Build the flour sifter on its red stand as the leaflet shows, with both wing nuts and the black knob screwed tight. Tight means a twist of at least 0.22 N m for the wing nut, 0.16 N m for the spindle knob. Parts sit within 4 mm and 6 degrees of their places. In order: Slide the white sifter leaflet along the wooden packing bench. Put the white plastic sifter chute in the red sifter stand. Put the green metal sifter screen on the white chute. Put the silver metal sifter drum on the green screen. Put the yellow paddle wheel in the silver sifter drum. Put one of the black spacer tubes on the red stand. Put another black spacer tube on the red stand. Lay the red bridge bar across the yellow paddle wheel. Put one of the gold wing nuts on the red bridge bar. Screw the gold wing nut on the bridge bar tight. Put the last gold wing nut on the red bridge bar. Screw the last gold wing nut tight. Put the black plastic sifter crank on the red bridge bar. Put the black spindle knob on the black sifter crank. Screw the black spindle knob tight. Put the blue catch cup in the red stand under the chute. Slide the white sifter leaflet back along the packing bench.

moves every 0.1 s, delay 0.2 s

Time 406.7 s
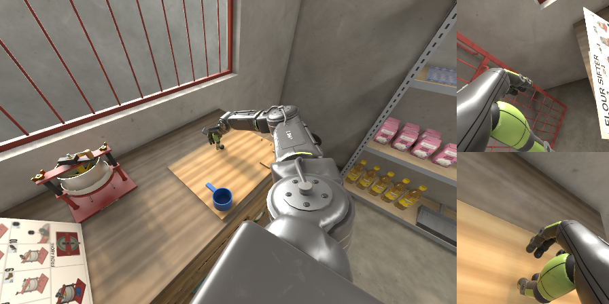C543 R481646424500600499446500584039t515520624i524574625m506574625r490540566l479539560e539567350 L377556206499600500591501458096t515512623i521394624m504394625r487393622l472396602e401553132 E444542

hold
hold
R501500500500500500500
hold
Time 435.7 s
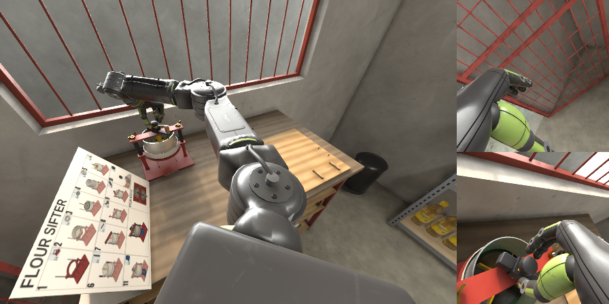C543 R421597404500600500523500597036t515521624i524572626m507572626r490540564l479538557e490551357 L388557173500600500599500486096t515512623i521394624m504394625r487393622l472396602e433554111 E428542

R499499499500448501500l500501501
R499499500500452501500
R500498500500455501500
R500498500500456501500
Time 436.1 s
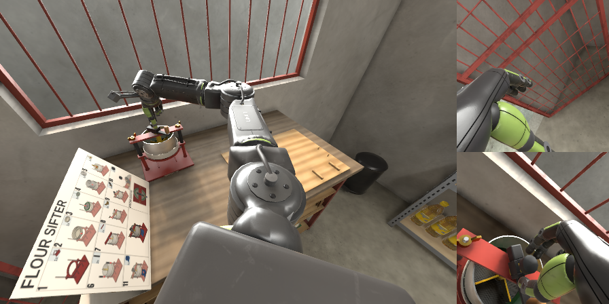C543 R420598404501600500439500579036t515522624i524572626m507572626r490540566l479539559e509554360 L388557173499600500599501486096t515512623i521394624m504394625r487393622l472396602e433554111 E428542

R500498500500458501500t500501500i500498500m500498500
R500498499500460501500t500505500i500494500m500494500
R500498499500461500500i500494500
R500499500500462500500t500504500i500494500m500494500
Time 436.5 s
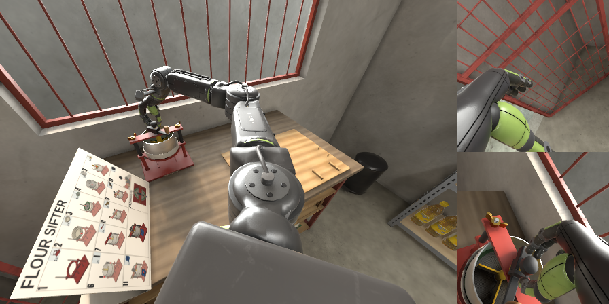C543 R420598404500600500404500527034t515522624i524571626m507571626r490540566l479539559e506555360 L388557173499600500599501486096t515512623i521394624m504394625r487393622l472396602e433554110 E428542

R499499499500472500500t500504500i500493500m500494500
R500499498500487500500t500501500i500494500m500494500
Rt500499500i500493500m500494500
R502498499501499500500t500503499i500497499m500499499
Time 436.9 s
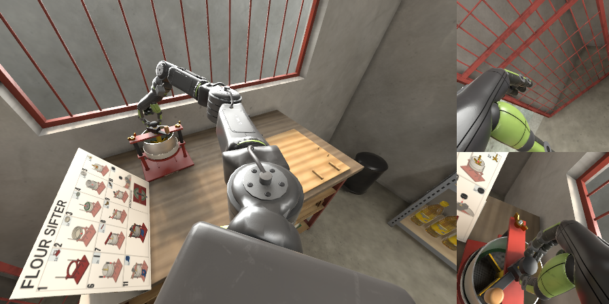C543 R420598404500600500402500481023t515525625i524563626m507563626r490540566l479539559e494556358 L388557173499600500599501486096t515512623i521394624m504394625r487393622l472396602e433554110 E428542

Rt501511498i499495498m500496498r500500499l500500499
R502499499500500500500t501518496i498493497m499494497r500500497l500500497
R501498499500501500500t502520495i498491497m499492496l501500497
R501498500500512500500i498490497m499491496r500500497e516497504
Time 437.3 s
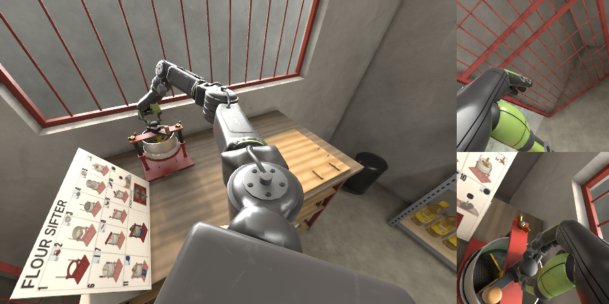C543 R420598404500600500402500480021t515526624i524562626m507562626r490540565l478539559e494556358 L388557173499600500599501486096t515512623i521394624m504394625r487393622l472396602e433554110 E428542

R501499500500527500500i498489497r500500497l501501498
R502499499500536500500t501518495l501501498
R502499499500540500500t501517496i499491497r500500497l500500498
R502499499500542501500t502517495l500500498
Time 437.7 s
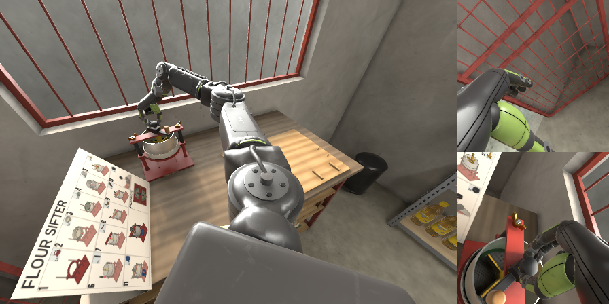C543 R420598404500600500400500506019t515527624i524561626m506562625r490540561l479540555e505555360 L388558173499600500599501486096t515512623i521394624m504394625r487393622l472396602e434554110 E428542

R502499499501542501500t503518494i498490496m500490496r500501497l500500498
R502499498501544500500i498491497l500501498
R502499498500545500500t503518495r500501498
R501499499500548500500e478495498
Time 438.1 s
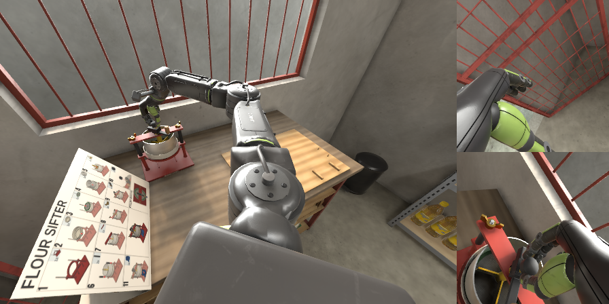C543 R420598404500600500421499562019t514527624i524561626m506562625r490541558l479540553e510554360 L388558173499600500599501486096t515512623i521394624m504394625r487393622l472396602e433554110 E428542

R501499499500553500500
R501499499500556500500r500501499l500501499
R501499499500557499500e448495488
R501498499500554499500
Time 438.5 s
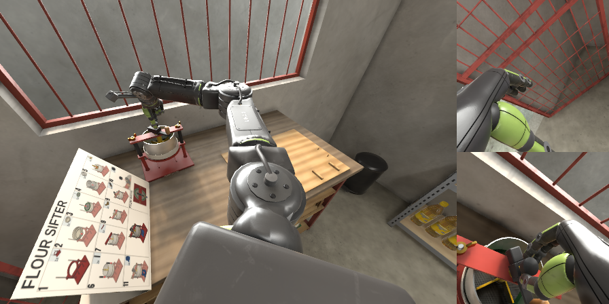C543 R420598404499600500473500596019t514527624i524560626m506562625r490541557l478541552e502553359 L388558173499600500599501486096t515512623i521394624m504394625r487393622l472396602e433554110 E428542

R501498498500549499500
R501498498500542499500t503514497i498493498m500493498r500501500
R502498498500526500500t501505499i499498499m500498499
Rt500499500i500501500m500501500r500499500
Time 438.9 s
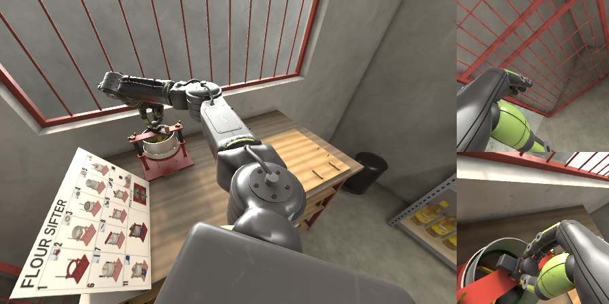C543 R421598404499600501555500583019t514527624i524560626m506562625r490542556l478542551e476552351 L388557173499600500599501486096t515512623i521394624m504394625r487393622l472396602e433554111 E428542

Rt500497500i500503500m500503500r500499500
Rt500495500i500505500m500505500
R501499498499499500500t501493499i500512499m500509499r500499504l500498504
R500499498499495500500t501495500i500509500l500499503
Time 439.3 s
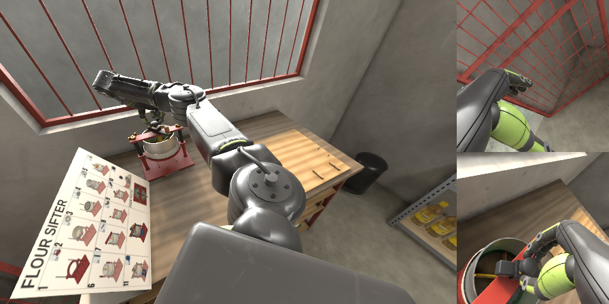C543 R421598404499600501567500574025t514524624i524563626m506564626r491542556l478542551e474552350 L388557173499600500599501486096t515512623i521394624m504394625r487393622l472396602e433554110 E428542

R500499499500480499500t501500500i500505500m500504500r500499507l501498506
R502499500500464500500l500500503e542497518
R503499501500453500500t500503500r499500504l500500503 Le500499500
R503500500499448500500l500500502
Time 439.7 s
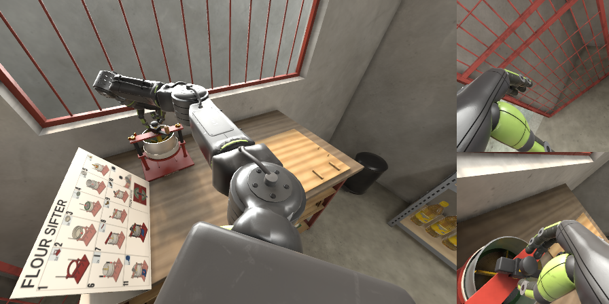C543 R421597403500600500551499586038t515519624i524572626m506572625r491540562l479540556e483551355 L388557173500600500599500486096t515512623i521394624m504394625r487393622l472396602e433554111 E428542

R501499500499445500500t500501500r500500502
R500500499500444500500
R499498499500446501500l501500501
R499498500499451501500
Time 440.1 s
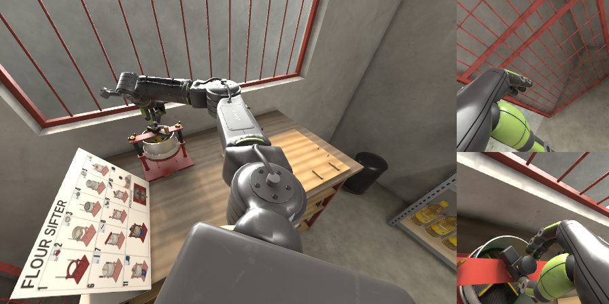C543 R421598404501600500487500599036t515522624i524572626m506572625r490540565l478540558e499552359 L388557173499600500599501486096t515512623i521394624m504394625r487393622l472396602e433554110 E428542

R500498500499455501500
R500499500500457501500l500499501
R500498500500458501500
R499498499500459501500t500505500i500494500m500495500
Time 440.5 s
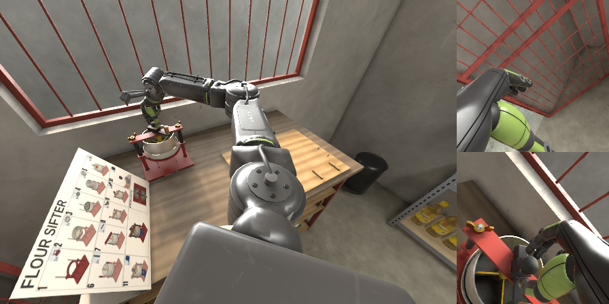C543 R421598404501600500423501564035t515522624i524572626m506572625r490540566l479540559e509554360 L388557173499600500599501486096t515512623i521394624m504394625r487393622l472396602e433554110 E428542

R499498499500460501500
R500499500500461500500i500494500m500495500
R500499499500469500500t500504500i500494500m500495500
R500498498500484501500t500499500i500494500m500495500
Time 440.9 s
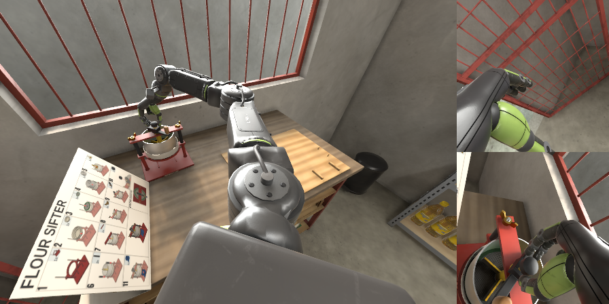C543 R420598404500600500400500502027t515526624i524567626m506568625r490540566l479539560e499555359 L388557173499600500599501486096t515512623i521394624m504394625r487393622l472396602e433554110 E428542

Ri500494500m500494500
Ri500498500m500494500
Rt500502499i499497499m500499499
Rt501510498i499495498m500498498r500500499l500500499
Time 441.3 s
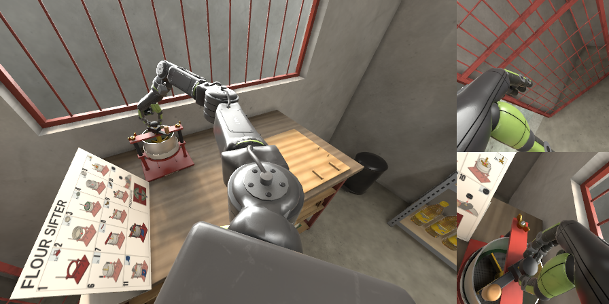C543 R420598404499600500402499480023t515524625i524562626m506562626r490540566l479539560e494556358 L388557173500600500599500486096t515512623i521394624m504394625r487393622l472396602e433554110 E428542

Rt501516497i499492498m500495497r500500497l501500497
Rt501519496i498490497m499492497
R501498499500502500500r500500497l501501497
R501498499500516499500t501518495i498489496m499491496r500500497l501500497e521497504
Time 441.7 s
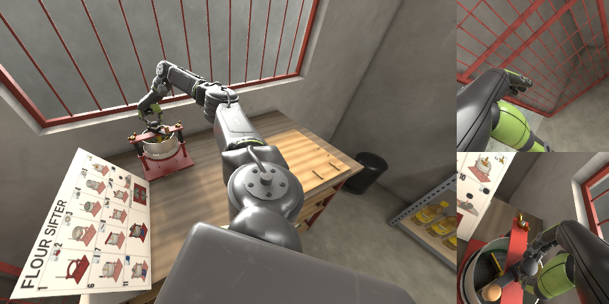C543 R420598404500600500402500481020t515526624i524561626m507562625r490540564l479539558e494556358 L388557173499600500599501486096t515512623i521394624m504394625r487393622l472396602e433554110 E428542

R501499500501531499500
R503499500501538501500t502515496i499491497m500492497r500500497l500500498
R503498499500539501500t502517495i498491497m500492497r500500497l500500498
R502499499500540501500t502518495m500491497l500500498
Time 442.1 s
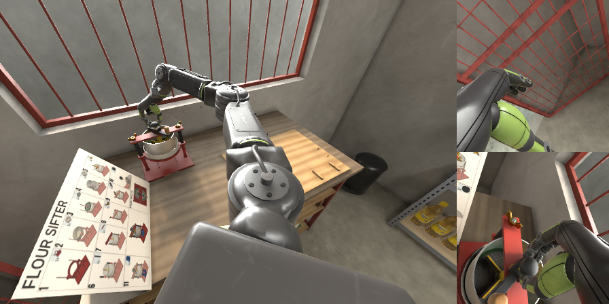C543 R420598404500600501402500518019t514527624i524560625m506561625r491540561l480539554e506555360 L388558173499600500599501486096t515512623i521394624m504394625r487393622l472396602e434554110 E428542

R501499499500541500500i498490497r499501498l500501498
R501499499500543500500t503518495m500491496
R501499499500545500500e488494499 Le500500501
R502499499500549500500m499490496r500501499l500501499
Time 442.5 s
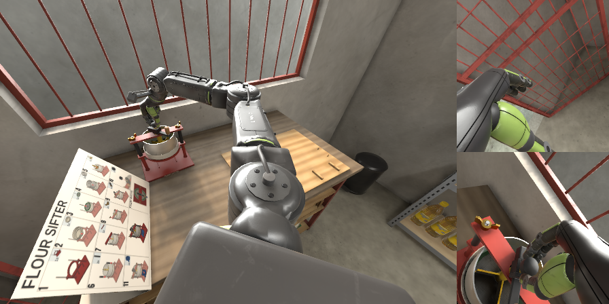C543 R420598404500600500429500571019t514527624i525560626m506562626r490541558l479540552e509554360 L388558173499600500599501486096t515512623i521394624m504394625r487393622l472396602e433554110 E428542

R502498499500554500500
R501499499500556500500
R501498499500557500500m500491496r500501499l500501499e446496488
R501498498500553499500
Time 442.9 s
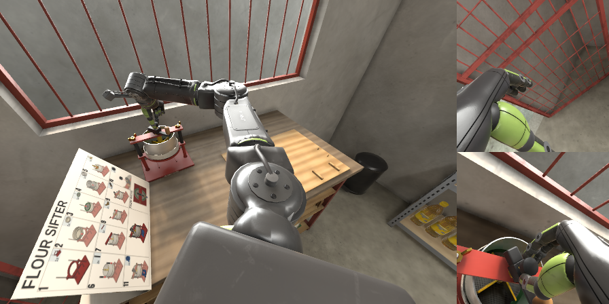C543 R421599404499600500497500600019t515527624i525560626m506561625r490541557l478541551e496553358 L388558173499600500599501486096t515512623i521394624m504394625r487393622l472396602e433554110 E428542

R501498498500548499500
R501498498500539500500t502512497i498494498m500494498
R501498498500522500500t501503500i500499500m500498500
R502498497t500498500i500502500m500501500
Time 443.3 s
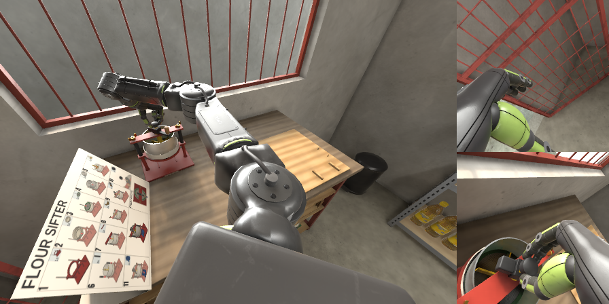C543 R421598404499600500562500578019t514526624i525560626m506561625r490542556l478542550e476552351 L388558173499600500599500486096t515512623i521394624m504394625r487393622l472396602e434554110 E428542

Rt500497500i500503500m499503500
Rt500494499i500508499m499508499r500499501l500499501
R501499499500499500500t501493499i500512499m500510499r500499504
R500499499500493500500t501497500i499509500m500507500l501498505
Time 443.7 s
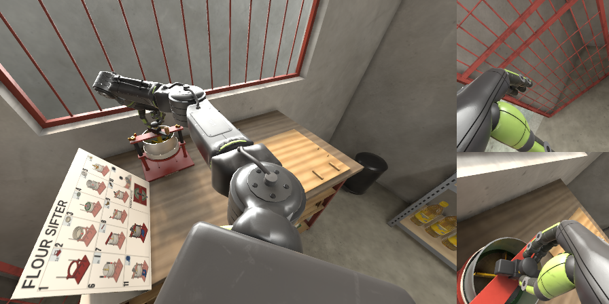C543 R421598403500600500567500574027t514523624i525564626m506565626r490542556l478542551e474552350 L388558173499600500599501486096t515512623i521394624m504394625r487393622l472396602e434554110 E428542

R501499500500476500500t501501500i499504500r500499507l501499504e527497513
R502499501500461500500i499500500l501499506
R503500500499452500500t500502500i500499500r500500504
R502499500499447500500r500500502l500499504
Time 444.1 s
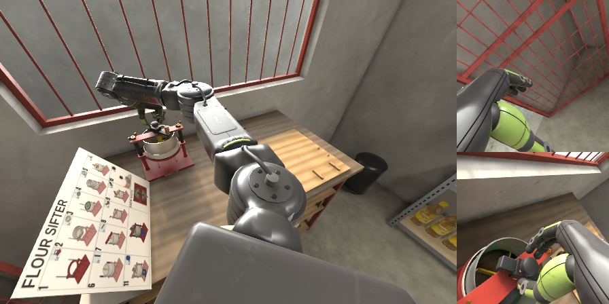C543 R421597404500600501540499592037t515520624i524573625m506572626r490540563l479540556e485550355 L388557173500600500599500486096t515512623i521394624m504394625r487393622l472396602e433554111 E428542

R501499500500444500500r500500502l500500502e549501510
R500500499500444500500l500500501
R499499499499448501500
R499499499499452501500
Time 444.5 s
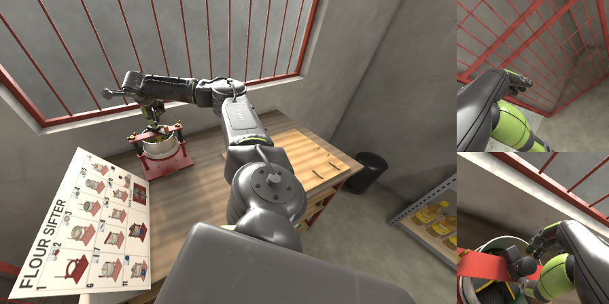C543 R421597404501600500462500592036t515521624i524572625m506572626r490540566l479539560e504551360 L388557173499600500599501486096t515512623i521394624m504394625r487393622l472396602e432554111 E428542

R500498500500455501500
R500498500500458501500
R500498500500459501500i500498500m501498500
R500499500500459501500t500504500i500495500m501494500
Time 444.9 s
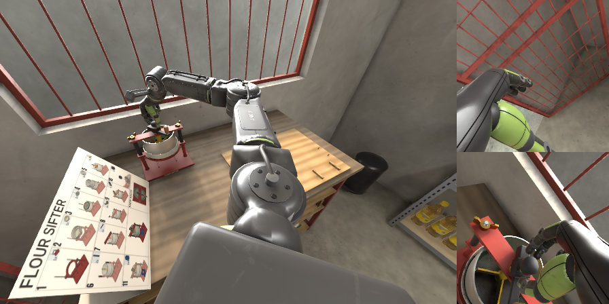C543 R420597404501600500412500548036t515521624i524572625m506572626r490540566l479539560e509553360 L388557173499600500599501486096t515512623i521394624m504394625r487393622l472396602e432554111 E428542

R500499500500460500500i500495500
R499498499500462500500t500504500i500495500m500494500
R499498498500473501500t500504500i500495500m500494500e466498494
R500498498500487501500t500501500i500495500m500494500
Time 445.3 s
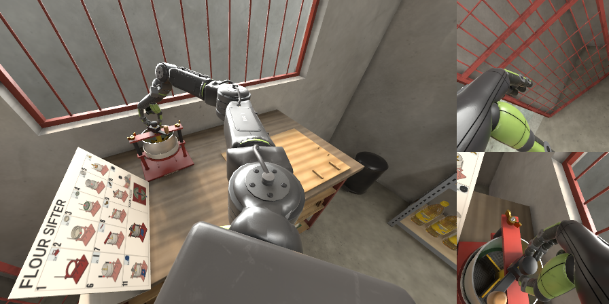C543 R420597404500600500400500498028t515525624i524567625m507567626r490540566l479539560e502555359 L388557173499600500599501486096t515512623i521394624m504394625r487393622l472396602e432554111 E428542

Rt500499500i500494500m500494500
Ri500494500m500494500
R502499499t500507499i499498499m499498499
Rt501515497i499497498m499496497r500500497l500500498
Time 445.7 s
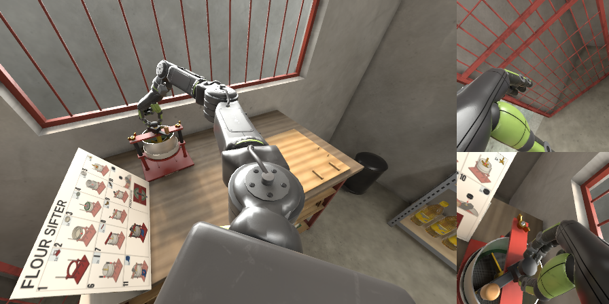C543 R420598404499600500402499480023t515523625i524561626m507560626r490540566l479539560e494555358 L388557173499600500599501486096t515512623i521394624m504394625r487393622l472396602e433554110 E428542

Rt502521495i498494497m499494496l501500497
R501499500501512499500m500493496r500500497
R501499500501527499500i499491497m500491496r500500497l501501497
R501498499500536501500m500492497r500500497
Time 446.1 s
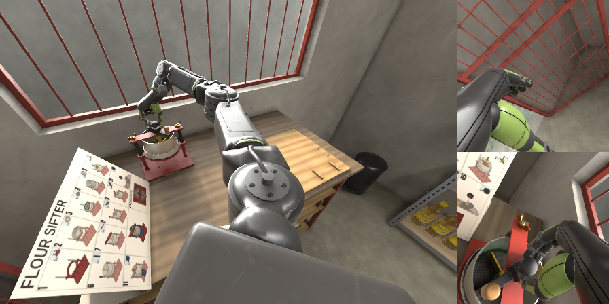C543 R420598404500600500401500487019t515527624i523562625m506560625r490540563l479539557e497555358 L388557173499600500599501486096t515512623i521394624m504394625r487393622l472396602e433554110 E428542

R501498499500539501500r500500497l500500498
R501498499500540501500r500500497l500500498
R501499499500541501500e509494500
R501499498500542500500r500501497l500501498
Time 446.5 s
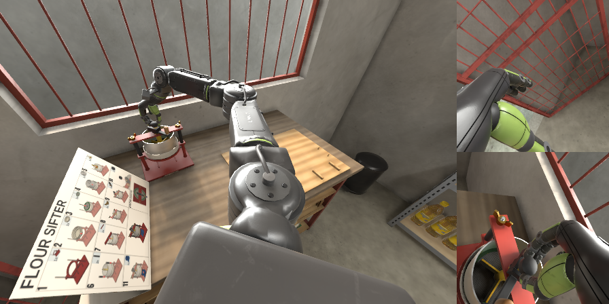C543 R420598404500600500406500534019t515527624i524562625m507560625r490540560l479540555e507554360 L388557173499600500599501486096t515512623i521394624m504394625r487393622l472396602e433554110 E428542

R501498498500543500500
R501499499500546500500
R501499499500551500500r499501499l500501499
R501498499500555500500e458493494
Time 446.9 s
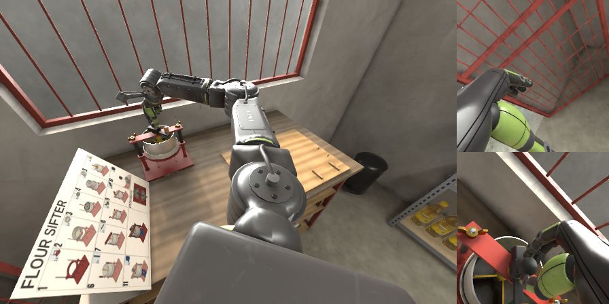C543 R421598404500600500451500587019t515527624i524561625m507560625r491541557l479541552e506552360 L388557173499600500599501486096t515512623i521394624m504394625r487393622l472396602e433554110 E428542

R501498499500557500500
R501498499500555499500r500501499
R502498498500550499500
R502498498500545500500t503515496i498493498m499493497
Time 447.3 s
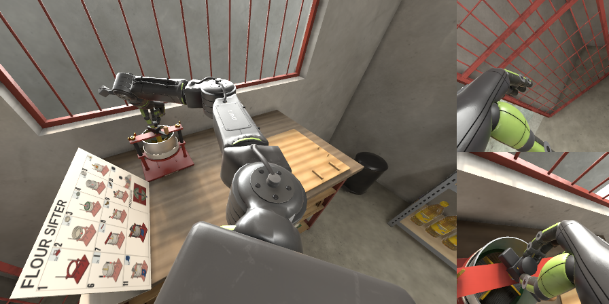C543 R421598404499600500530500596019t514527624i524561625m507560625r490542556l478542551e487551356 L388557173499600500599501486096t515512623i521394624m504394625r487393622l472396602e433554111 E428542

R502498498500529500500t501506499i499498499m500497499
R502498498t500499500i500501500m500501500r500499500
Rt500497500i501503500m500503500
Rt500495500i501505500m500505500
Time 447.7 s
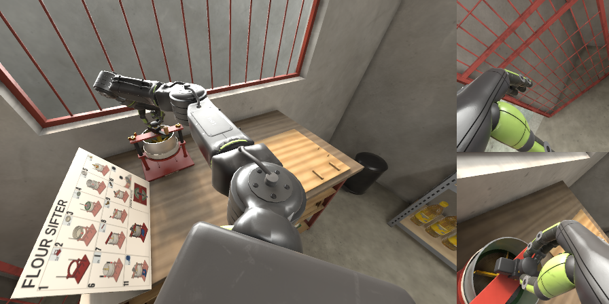C543 R421598404499600501566500575021t514525625i524562625m506561626r490542556l478542551e475551351 L388557173500600500599500486096t515512623i521394624m504394625r487393622l472396602e434554110 E428542

Rt501494500i500509500m500511500r500500503l500499503
R501500498500497500500m500509500r500499503
R500500499500481500500t501500500i499504500r500499507l501497504e521495510
R501499500499463499500t500502500l501499504
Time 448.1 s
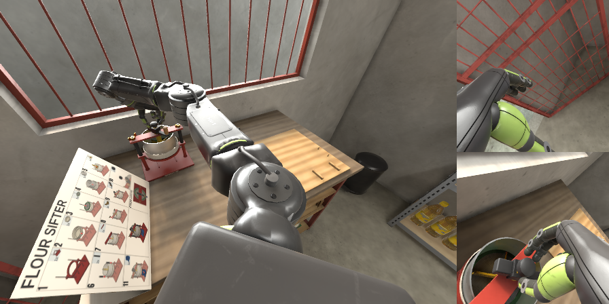C543 R421598404499600501566500575034t515520625i525569625m506569625r490541558l478541553e474551350 L388557173499600500599501486096t515512623i521394624m504394625r487393622l472396602e433554110 E428542

R503499500499452500500r500499503l500499504
R502499500499447500500r500500502
R501499500500445500500t500501500r500500502l500500502
R499499499500444501500
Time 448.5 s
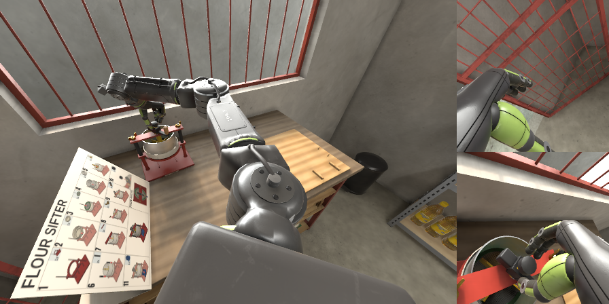C543 R421598404500600500506500600036t515521625i524572625m506572625r490540564l478539558e494551358 L388557173499600500599501486096t515512623i521394624m504394625r487393622l472396602e433554110 E428542

R499499499499447501500r500500502
R500498499500451501500r500500501
R500498500500455501500e513501500
R500498500500457501500
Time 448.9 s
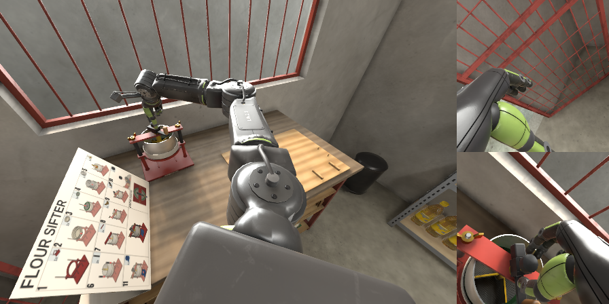C543 R421598404501600500434500575035t515522625i524572625m506572625r490540566l478539559e509553360 L388557173499600500599501486096t515512623i521394624m504394625r487393622l472396602e433554111 E428542

R499498500499458501500
R500499500499459501500t500505500i500496500m500495500
R499498499500460500500
R500498499501462500500t500505500i500496500m500495500
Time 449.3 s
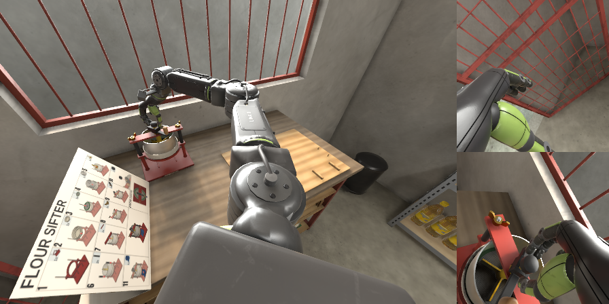C543 R420598404500600500403500522033t515523625i524571625m506571625r490540566l478539559e506554360 L388557173499600500599501486096t515512623i521394624m504394625r487393622l472396602e433554111 E428542

R500498498500470501500t500505500i500496500m500495500
R501499498500484501500t500505500i500496500m500495500
Rt499500500i500496500m500495500
Ri500495500m500499499
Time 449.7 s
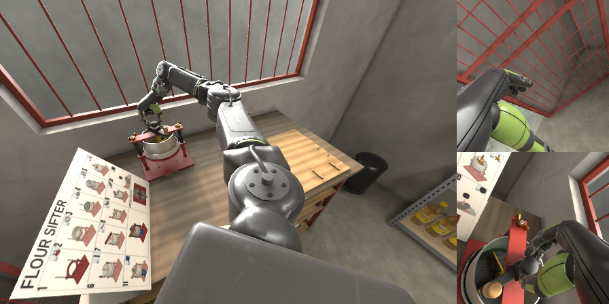C543 R420598404499600500402499482024t515527625i524566625m506565626r490540566l478539559e496555358 L388557173499600500599500486096t515512623i521394624m504394625r487393622l472396602e433554110 E428542

Rt500506499i500499500m500497499
Rt501514497i499497499m500495498r500501498l501500498
Rt502520495i499494498m500492497r500500497
R501499500500509499500t502519494i499492497m500491496r500500497l501500497
R501499500500524499500t502519494i499491497m499490496r500500497e528496505 Le500500501
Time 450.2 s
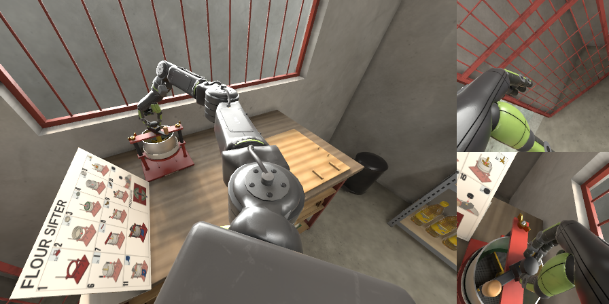C543 R420598404499600500402499480021t515529625i524564626m506564626r490540565l479539558e495555358 L388557173499600500599501486096t515512623i521394624m504394625r487393622l472396602e433554110 E428542

R501499499500535500500r500500497l501500498
R502499498501539501500r500500497l500500498
R502499498500539501500r500500497l500500498
R501499499500540501500
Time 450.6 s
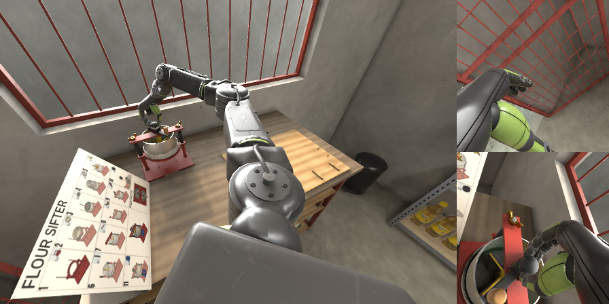C543 R420599404501600500401501510019t515529625i524564625m506563625r490540562l479539556e504554360 L388558173500600500599500486096t515512623i521394624m504394625r487393622l472396602e433554111 E428542

R501499499500541500500r500501497l500501498
R501499499500543500500
R501499499500545500500e482495499
R501499499500550500500r499501499l500501499
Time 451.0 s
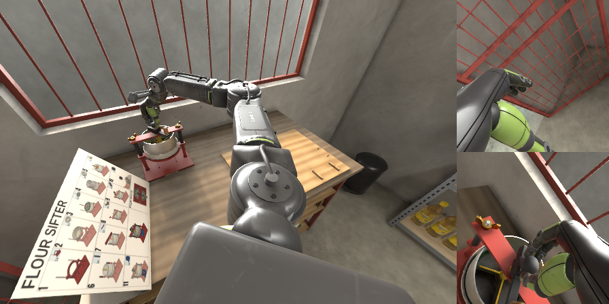C543 R420599404500600500428500569019t515530624i524564625m506563625r491541558l479540553e509553360 L388558173499600500599501486096t515512623i521394624m504394625r487393622l472396602e433554111 E428542

R501499500500554500500
R501499500500556500500e451494491
R501498500500555500500t503518495r500501499l500501499
R502498500500551499500
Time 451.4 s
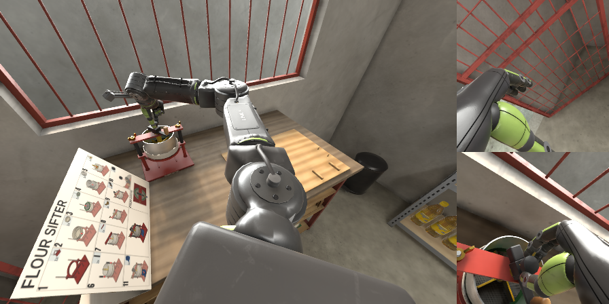C543 R420598404499600500484500599019t515530624i524564625m506563625r490541557l478541552e499551359 L388557173499600500599501486096t515512623i521394624m504394625r487393622l472396602e433554111 E428542

R502499500500546499500t503518495
R502498499500533500500t501509498i499496499m500496499
R503498499500515500500t499500500i500501500m500501500r500499501l500499501
R504499499t500498500i500503500m500503500
